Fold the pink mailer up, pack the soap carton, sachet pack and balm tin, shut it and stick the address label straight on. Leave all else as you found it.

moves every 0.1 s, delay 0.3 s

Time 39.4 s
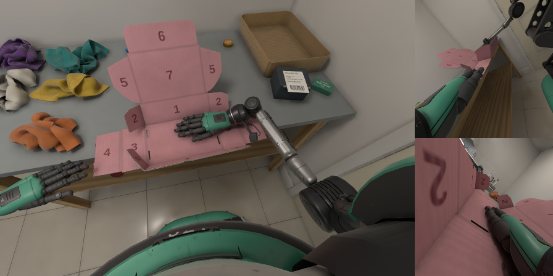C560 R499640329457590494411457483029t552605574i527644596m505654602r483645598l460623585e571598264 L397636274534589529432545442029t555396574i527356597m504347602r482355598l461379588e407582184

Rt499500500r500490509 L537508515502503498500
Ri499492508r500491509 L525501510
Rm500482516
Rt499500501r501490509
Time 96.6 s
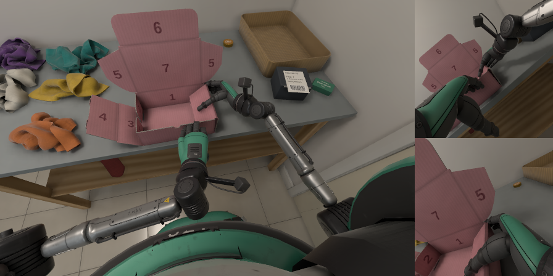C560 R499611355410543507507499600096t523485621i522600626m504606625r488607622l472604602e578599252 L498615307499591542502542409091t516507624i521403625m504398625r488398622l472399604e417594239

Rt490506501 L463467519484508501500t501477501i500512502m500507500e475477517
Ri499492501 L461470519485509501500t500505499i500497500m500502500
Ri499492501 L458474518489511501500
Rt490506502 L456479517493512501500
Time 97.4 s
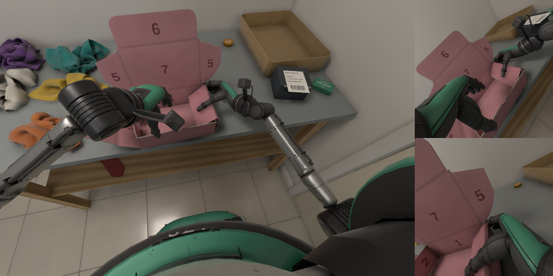C560 R498611355410543507507498600096t523487622i521598626m504606625r488607622l472604602e579598252 L469588317502599512478512403083t515502625i521404626m504404625r488403622l472402606e394575243

L450494509501505490500
L451499505502499484500
Rt489506501i501493501 L455504500504494480500
Ri501494501 L461507497505492479500
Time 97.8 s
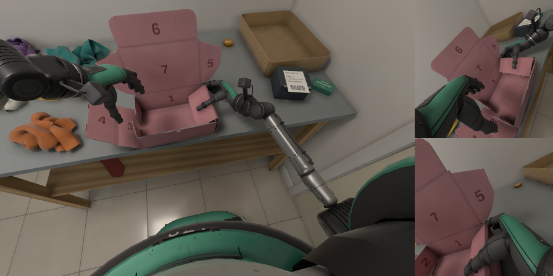C560 R499611355410543507507498600096t524487622i520599626m504606625r488607622l472604602e579599252 L448583323508599509462512408084t515503625i521404626m504403625r488403622l472402606e383563231

Ri501496501 L465508495505491479500
Ri501496501 L468507496505490479500
L469507497505490478500
L468508497504490478500
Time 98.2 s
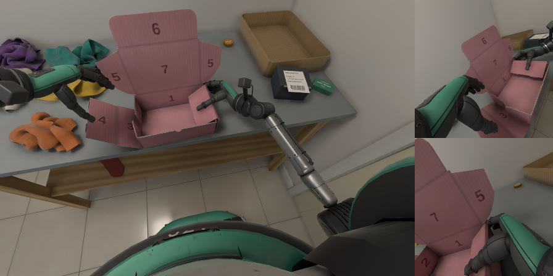C560 R499611355410543507507498600096t523488622i521598626m504606625r488607622l472604602e579599252 L430585323535592517476527407084t515503625i521404626m504403625r488403622l472402606e377552212

L466509496504490478500
L467510496503491478500
L468518499498493479500
L468526502493496481500
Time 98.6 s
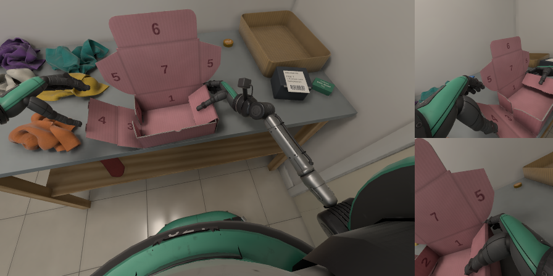C560 R499611355410543507507498600096t523488622i521599626m504606625r488607622l472604602e579599252 L416587322559575530500538407084t515503625i521404626m504403625r488403622l472402606e383561201

Ri500494501 L468533504489499484500
L470535505487502487500
L480524504490502492500
hold
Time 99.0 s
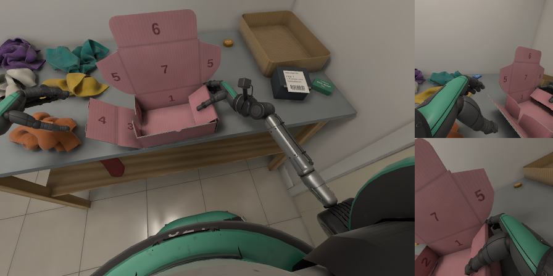C560 R498611355410543507507498600096t523488622i521599626m504606625r488607622l472604602e579599252 L402595322576556534519530407084t515503625i521404626m504403625r488403622l472402606e389573204

Ri501494502
hold
hold
Ri500491502
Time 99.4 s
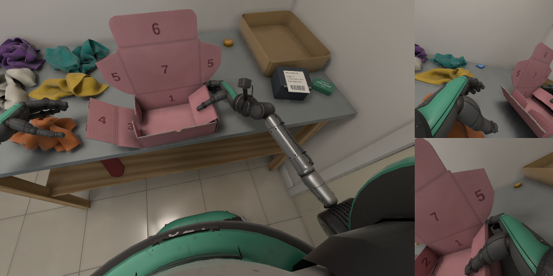C560 R499611355410543507507498600096t523488622i521598626m504606625r488607622l472604602e579599252 L396602323582551526520518404084t515503625i521404626m504403625r488403622l472402606e389574209

Ri500492502 L500500501
L500500502
Ri501493501
Ri501493501
hold
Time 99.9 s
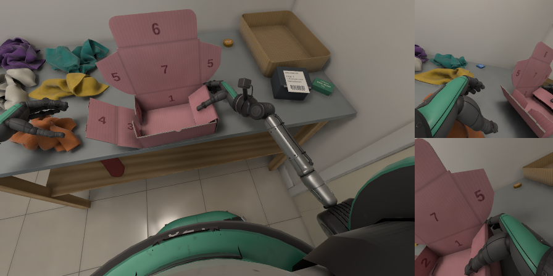C560 R499611355410543507507498600096t523488622i521600626m504606625r488607622l472604602e579599252 L396602323582551526520518404084t515503625i521404626m504403625r488403622l472402606e389574209

Ri500496501
L506502498500499499500e499497495
Ri500495501 L520506493499498498500e502498485
L533511491498497498500
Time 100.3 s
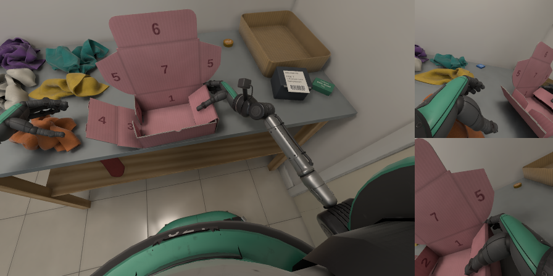C560 R499611355410543507507498600096t523488622i521598626m504606625r488607622l472604602e579599252 L396602323582551526520518404084t515503625i521404626m504403625r488403622l472402606e389574209

L538516496
Ri500494502 L537515504502503500500
L533509511509509500500
Ri500493502 L529503515516513501500
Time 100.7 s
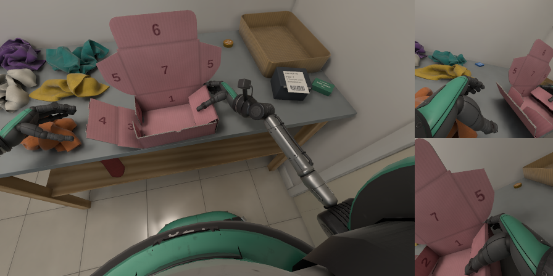C560 R498611355410543507507498600096t523488622i521599626m504606625r488607622l472604602e579599252 L405606320582550528523516404084t515503625i521404626m504403625r488403622l472402606e391575203

L524498514519514503500
L518495511520513504500
Ri501493501 L514494509520512504500
L511494508520511505500
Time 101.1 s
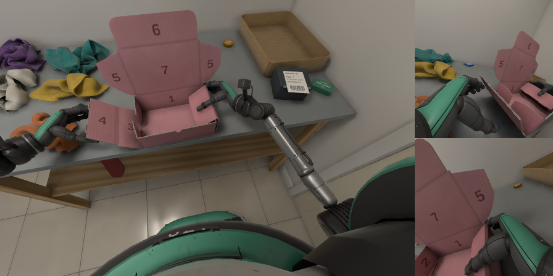C560 R499611355410543507507498600096t523488622i520601626m504606625r488607622l472604602e579599252 L419609325585547524509532406084t515503625i521404626m504403625r488403622l472402606e399585212

Ri501494501 L509495507520511507500e506504524
Ri501493502 L507496506519512507500
L505496505519512508500i501499499
L504497504518512508500
